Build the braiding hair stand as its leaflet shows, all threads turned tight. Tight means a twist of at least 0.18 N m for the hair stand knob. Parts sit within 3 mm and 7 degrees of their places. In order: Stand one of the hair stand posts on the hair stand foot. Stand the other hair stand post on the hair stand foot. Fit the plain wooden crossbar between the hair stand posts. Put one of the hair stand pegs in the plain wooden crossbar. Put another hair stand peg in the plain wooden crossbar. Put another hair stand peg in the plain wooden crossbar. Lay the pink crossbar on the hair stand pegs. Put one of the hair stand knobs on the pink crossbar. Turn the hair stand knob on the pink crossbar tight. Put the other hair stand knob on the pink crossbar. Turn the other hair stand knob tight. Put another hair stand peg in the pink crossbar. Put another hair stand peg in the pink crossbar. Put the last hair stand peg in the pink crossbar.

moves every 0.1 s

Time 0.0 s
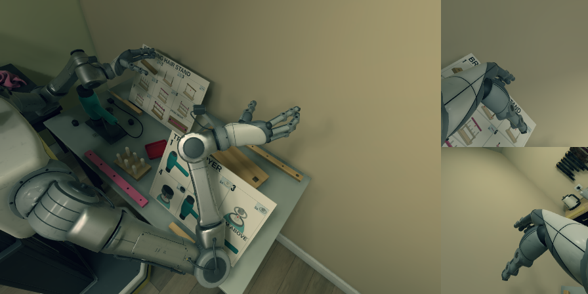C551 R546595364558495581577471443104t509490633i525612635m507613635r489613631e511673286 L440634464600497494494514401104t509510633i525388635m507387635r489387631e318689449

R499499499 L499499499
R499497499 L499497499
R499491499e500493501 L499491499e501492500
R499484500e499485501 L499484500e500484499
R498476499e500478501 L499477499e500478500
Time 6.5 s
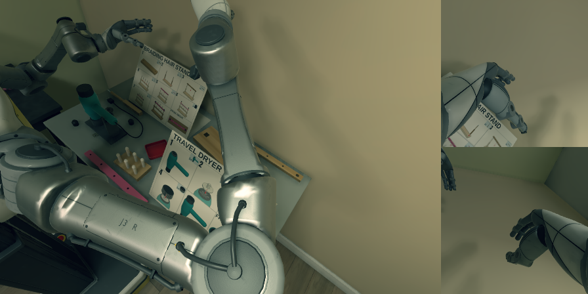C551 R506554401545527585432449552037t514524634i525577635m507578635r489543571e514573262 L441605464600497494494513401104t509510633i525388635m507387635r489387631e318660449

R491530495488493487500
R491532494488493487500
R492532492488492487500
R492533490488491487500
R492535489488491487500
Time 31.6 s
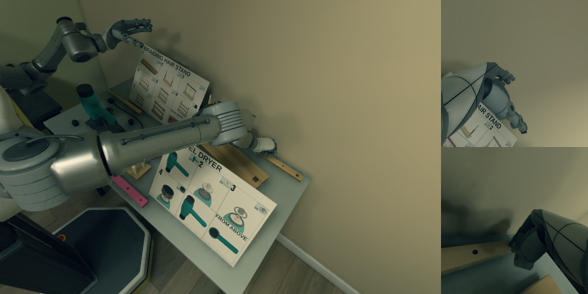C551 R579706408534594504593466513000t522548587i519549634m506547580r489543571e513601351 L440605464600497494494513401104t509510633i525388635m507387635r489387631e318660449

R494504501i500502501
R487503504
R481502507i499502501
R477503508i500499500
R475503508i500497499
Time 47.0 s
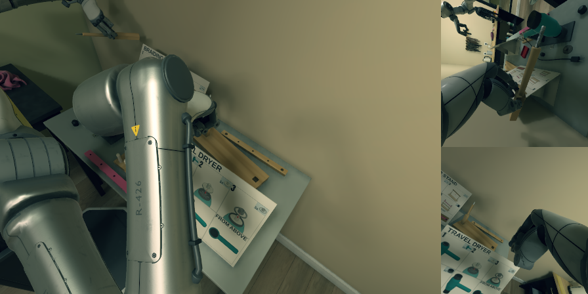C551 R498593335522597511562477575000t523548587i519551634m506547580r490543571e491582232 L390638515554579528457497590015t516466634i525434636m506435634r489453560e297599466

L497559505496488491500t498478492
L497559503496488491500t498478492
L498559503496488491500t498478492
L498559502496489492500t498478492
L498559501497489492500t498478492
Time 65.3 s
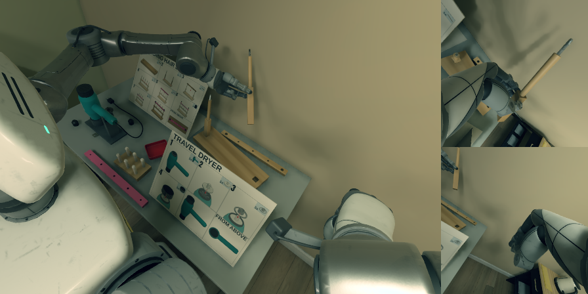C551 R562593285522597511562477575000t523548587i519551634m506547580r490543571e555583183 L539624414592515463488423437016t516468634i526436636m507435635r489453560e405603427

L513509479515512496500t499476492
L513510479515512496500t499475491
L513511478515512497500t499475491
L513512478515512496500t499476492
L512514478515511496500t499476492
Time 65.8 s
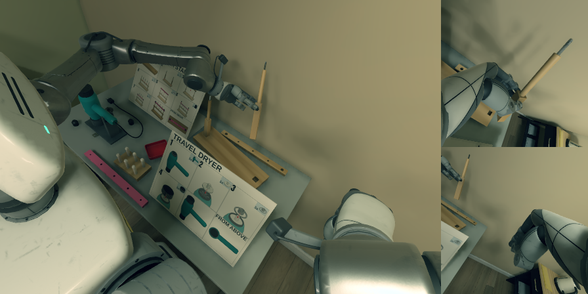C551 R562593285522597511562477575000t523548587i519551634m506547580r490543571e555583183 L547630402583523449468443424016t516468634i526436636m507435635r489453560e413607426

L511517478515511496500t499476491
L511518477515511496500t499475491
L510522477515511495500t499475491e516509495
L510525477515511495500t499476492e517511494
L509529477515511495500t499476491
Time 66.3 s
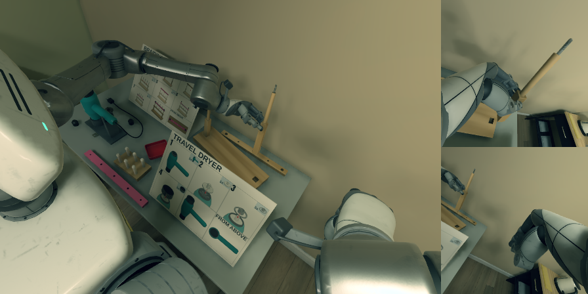C551 R562593285522597511562477575000t523548587i519551634m506547580r490543571e555582183 L553641390574532440449468420016t516468634i526435636m507435635r489453560e421611424

L509535477515510496500t499476491
L509540478515510495500t499476491
L508544478514510495500t499476492
L506546482512508496500t499476492
L504541486509506497500t499476492
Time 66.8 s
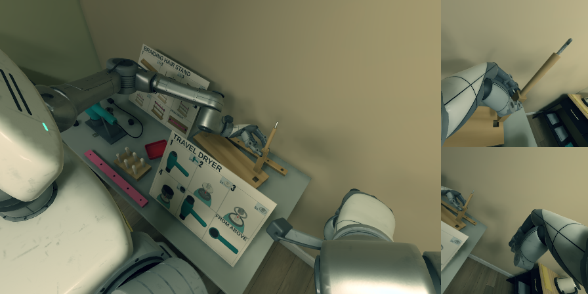C551 R563593285522597511562477575000t523548587i519551634m506547580r490543571e555582183 L559663379565543438433493426016t516468634i526436636m507435635r489453560e428625419

L502532490506504498500t499476492
L500521494503502498500t499475492
L499510498t500475492e500514494
L499503500t500475491e499510496
L499499500t500475491
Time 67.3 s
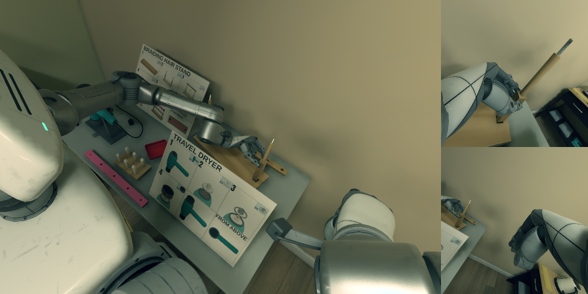C551 R562593285522597511562477575000t523548587i519551634m506547580r490543571e555582183 L560674376564545437430499428016t516468634i526436636m507435635r489453560e429633416

L498500499501500500500t500475491
Lt500475491
L499499500t499476491
Lt499476491
L500502500499500500500t499476491
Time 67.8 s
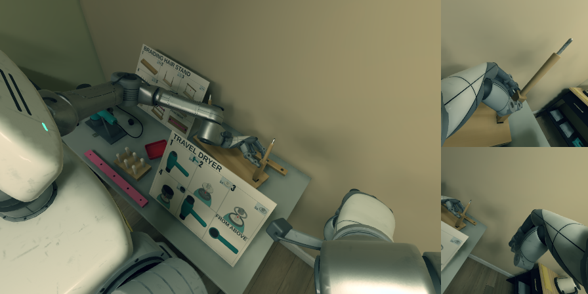C551 R562593285522597511562477575000t523548587i519551634m506547580r490543571e555582183 L560674376564546438430499428016t516468634i526436636m507435635r489453560e429633416

L500505501498499500500t500476492
L500504501t500476492
Lt500476492
L498499500t500476492
Lt500475492
Lt500475491
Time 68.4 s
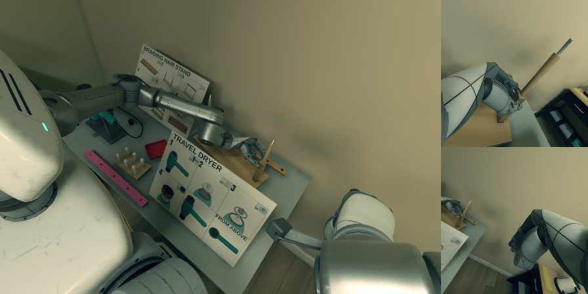C551 R562593285522597511562477575000t523548587i519551634m506547580r490543571e555582183 L560676376564545438431498428016t516468634i526436636m507435635r489453560e430635415

Lt500475491
Lt500475491
Lt500476491i497513495
Lt500476491
Lt500476492
Lt500476492
Lt499476492
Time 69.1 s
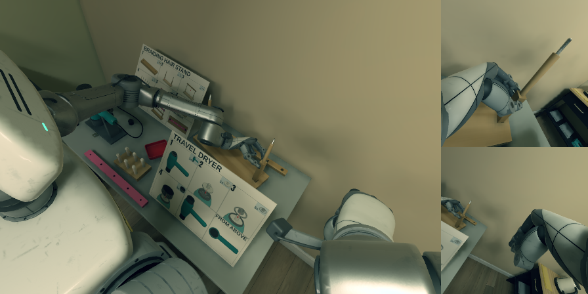C551 R562593285522597511562477575000t523548587i519551634m506547580r490543571e555582183 L560676377564545438431498428016t516468634i525436636m507435635r489453560e430635415

Lt499475492i498512496
Lt499475492
Lt499475491
Lt499476491
L499499499t499476491
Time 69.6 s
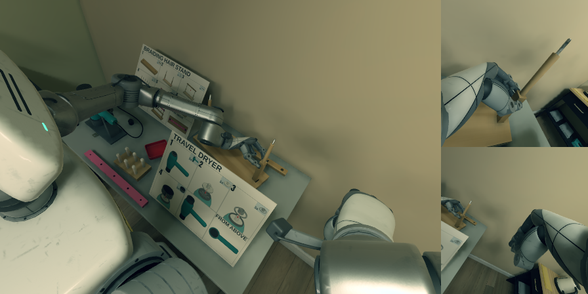C551 R562593285522597511562477575000t523548587i519551634m506547580r490543571e555582183 L560676377564545438431498428016t516467634i525435636m507435635r489453560e430635415

L500499499t499476491
L500500500t499476492
L499500500t499476492
L498501500t499476492
L498501499t499476492
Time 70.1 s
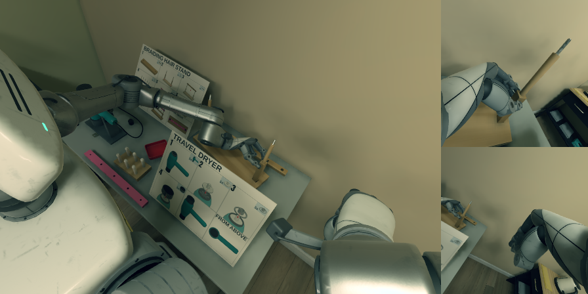C551 R562593285522597511562477575000t523548587i519551634m506547580r490543571e555582183 L560676376564545438431498428016t516468634i525435636m507435635r489453560e430635415

L499502500t499476491
L499503500t499476491
L499503500t499476491
Lt499476492
Lt499476492
Lt498476492
L498503501t498476492
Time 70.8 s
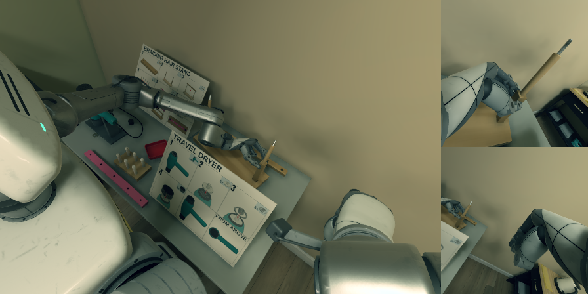C551 R562593285522597511562477575000t523548587i519551634m506547580r490543571e555582183 L560677376564544437431498428016t516468634i525435636m507435635r489453560e430635414

Lt498476492
Lt498476491
L499502500t498476491
L499499500t498476492
L499496500t498476492
L499494500t498476492
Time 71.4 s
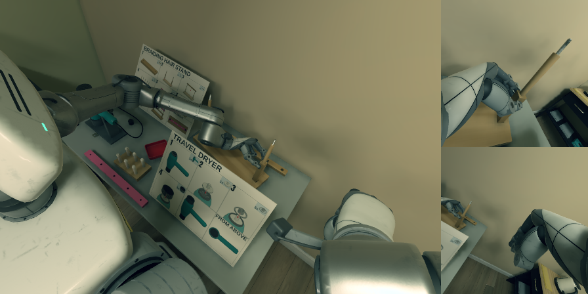C551 R563593285522597511562477575000t523548587i519551634m506547580r490543571e555582183 L560676376564545438431498428017t516468634i525435636m507435635r489453560e430635415

Lt498476492
Lt498476492
L498499500t498476492
Lt498476492
Lt498476492
Lt498476492
Lt498476492
Lt498476492
Lt498476492
L499500499t498476492
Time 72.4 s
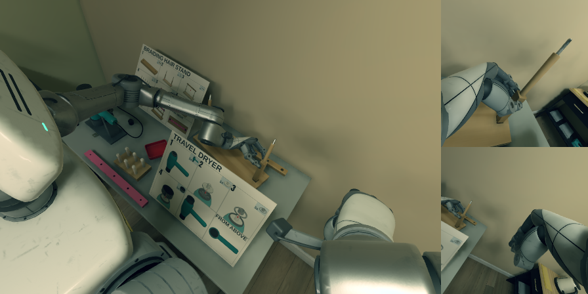C551 R562593285522597511562477575000t523548587i519551634m506547580r490543571e555582183 L560675376564545438431498428017t516468634i525435636m507435635r489453560e430635415

Lt497476492
L499501499t497476492
L499501500t497476492
L499501500t497476492
L499501500t497476492
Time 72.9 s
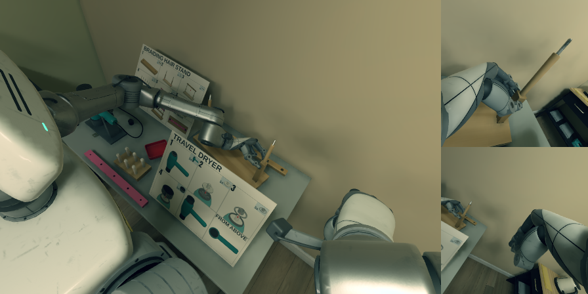C551 R562593285522597511562477575000t523548587i519551634m506547580r490543571e555582183 L561676376564545438431498428017t516468634i525435636m507435635r489453560e430635415

L499502500t497476492
L498503500t497476492
L498502499t497476492
Lt497476492
Lt497476492i499512496
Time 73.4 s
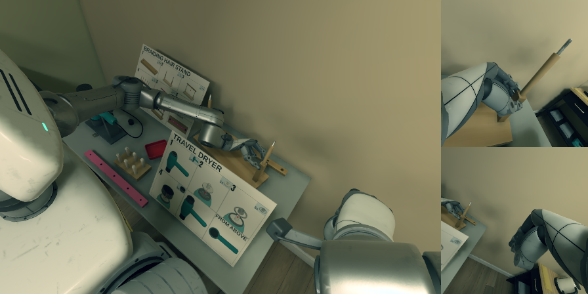C551 R562593285522597511562477575000t523548587i519551634m506547580r490543571e555582183 L561678376564545438431498428017t516468634i525435636m507435635r489453560e430636414

L499499500t497476492
Lt497476492
Lt497476491
Lt497476491
L498501500t497476491
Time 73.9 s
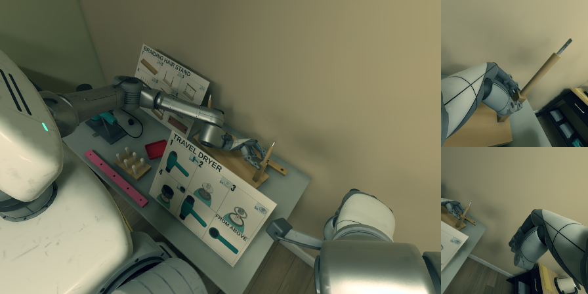C551 R562593285522597511562477575000t523548587i519551634m506547580r490543571e555582183 L561678376564545438431498428016t516468634i526436636m507435635r489453560e430636414

L498505500t497476492
L498508500t497476492
L499509500t497476492
L499507500t497476492
L499504500t497476492
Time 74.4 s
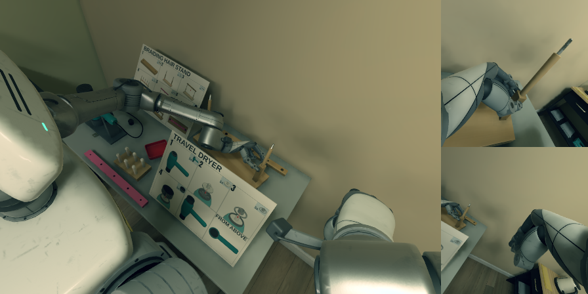C551 R562593285522597511562477575000t523548587i519551634m506547580r490543571e555582183 L561682376564545437431498428017t516468634i526436636m507435635r489453560e431638413

Lt497476492
L498500500t496479493i498510496m499509496
Lt496477492i498511496m499510495
Lt496479493i498510496m499509496
Lt496477492i498511496m499510495
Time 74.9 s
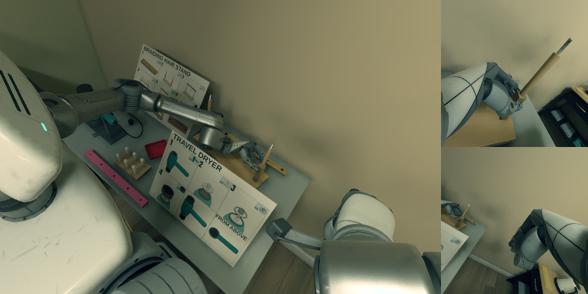C551 R562593285522597511562477575000t523548587i519551634m506547580r490543571e555582183 L561682376564545438431498428017t516468634i525436635m507435635r489453560e430638413

Lt498488497i499506498m500505498
Lt500501500i501500500m501500500
Li500499500m500499500
hold
Lt500500499i499499500m499499500
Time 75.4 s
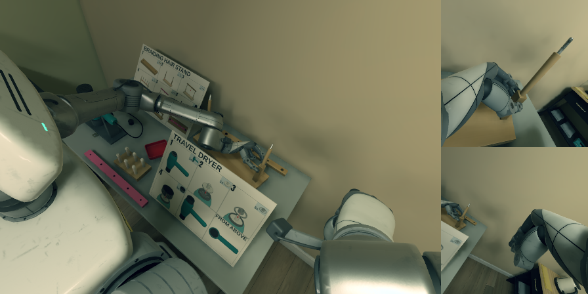C551 R562593285522597511562477575000t523548587i519551634m506547580r490543571e555582183 L561682376564545438431498428020t515470634i525434636m507433635r489453560e430638413

Lt500501500i500499500m500499500
Lt499504500i500495500m500495500
Lt499508500i500490500m500491500r500502505
Lt498509500i500487500m500488500r500503507
Lt499507500i500490500m500490500r500503507
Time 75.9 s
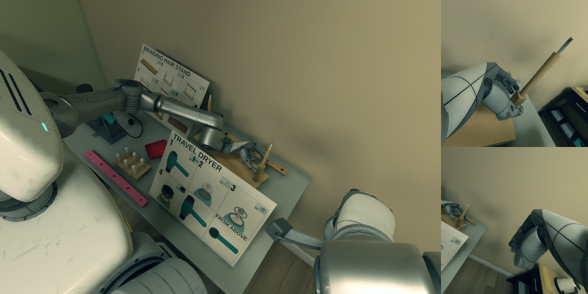C551 R562593285522597511562477575000t523548587i519551634m506547580r490543571e555582183 L561682376564545438431498428040t514479634i525422636m507422635r489456566e430638413

Lt500503500r500501506
hold
Lr500500503
hold
L496496502
L491490508
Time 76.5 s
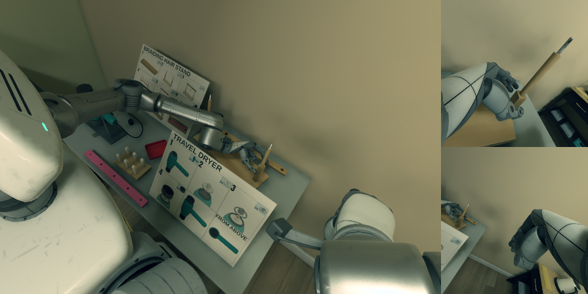C551 R563593285522597511562477575000t523548587i519551634m506547580r490543571e555582183 L560682377564545438431498428045t514480634i525419636m507419635r489457571e430638413

L487484513
L485482514
L486476513502500502500
L490466511505500506500
L493459514508499509500
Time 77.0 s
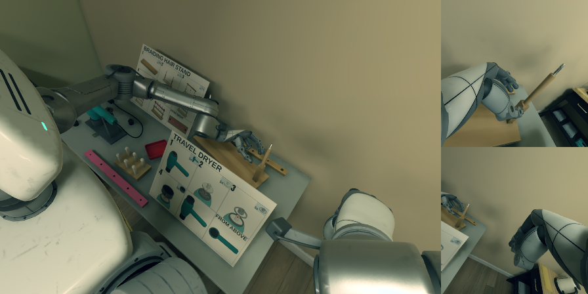C551 R562593286522597511562477575000t523548587i519551634m506547580r490543571e555582183 L554671383563549439432498427045t514480634i525419636m507418635r489457571e425626420

L495458521511499512500e512426515
L498469529512499513500e517425509
L503488534513499514500
L506508534513498514500
L508519531513498514500
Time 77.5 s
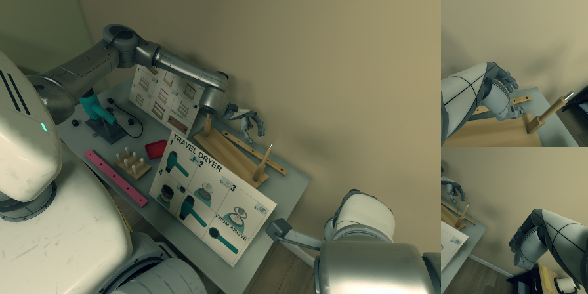C551 R562593285522597511563477575000t523548587i519551634m506547580r490543571e555582183 L554662398551573453434497425045t514480634i525419636m507418635r489457571e432597423

L509527525513498514500
L509530521513498514500
L509534519514498513500
L510537518514498513500
L511539515513498513500
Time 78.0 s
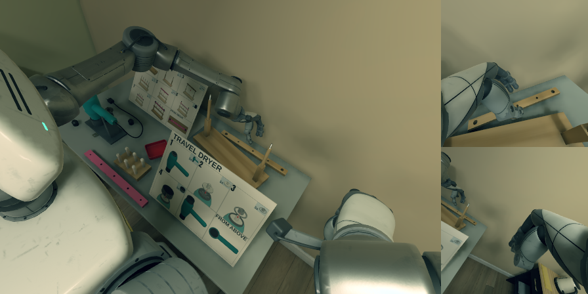C551 R562593285522597511563477575000t523548587i519551634m506547580r490543571e555582183 L558680411531591473437498422045t514480634i525419636m507418635r489457571e448596417

L510540513512498512500
L507537509510498509500
L504528504507498506500
L502518501504499503500
L500508500
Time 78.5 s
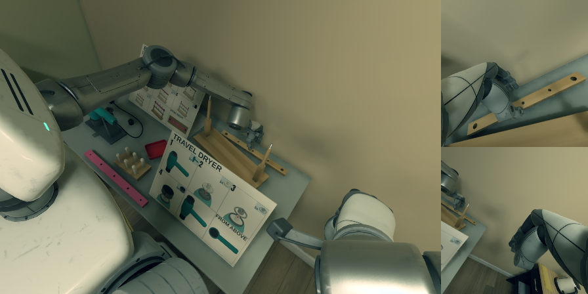C551 R563593285522597511562477575000t523548587i519551634m506547580r490543571e555582183 L562696416517598486439499420045t514480634i525419636m507418635r489457571e461604409

L499502499501500500500
hold
hold
hold
L499509500501499500500
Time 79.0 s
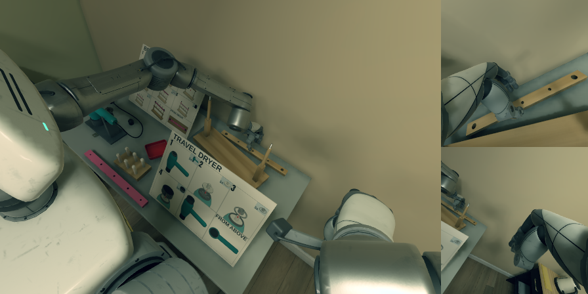C551 R562593285522597511562477575000t523548587i519551634m506547580r490543571e555582183 L562697416516598487439500420045t514480634i525419636m507418635r489457571e462605408

L500518500
L500522499
L500518499
L500515498
L500512498501500499500
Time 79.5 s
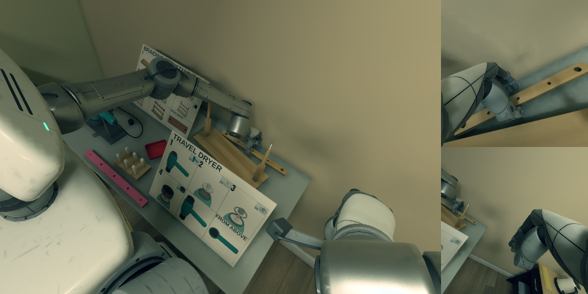C551 R563593285522597511563477575000t523548587i519551634m506547580r490543571e555582183 L563707416516598488440500420045t514480634i525419636m507418635r489457571e464612405

L499508499
hold
Lm500500501
hold
Lt500499500i500502500
Lt501496501i500506500m500503501
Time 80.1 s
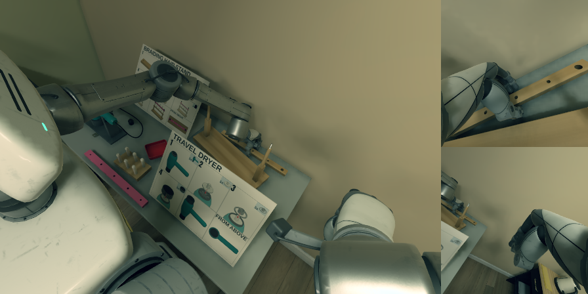C551 R562593285522597511562477575000t523548587i519551634m506547580r490543571e555582183 L563709416517598489440502420044t514480634i525420636m507419635r489457571e465613404

Lm500504501
Lt501496501i500506500
Lt501495500i500506500m500505500
Lt501494500i500506500m499505500
Lt501494500i500506500m499505500
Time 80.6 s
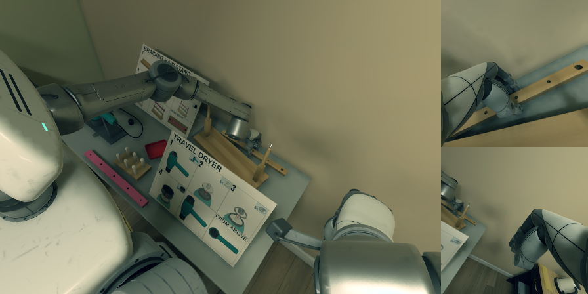C551 R562593285522597511562477575000t523548587i519551634m506547580r490543571e555582183 L563708416517598489440502420031t515473635i525429636m507423635r489457571e465613404

Lt500500499i500506499m499505500
Li500501499m500505500
Lm500505500
Lt500499500
Lt500499500m500504500
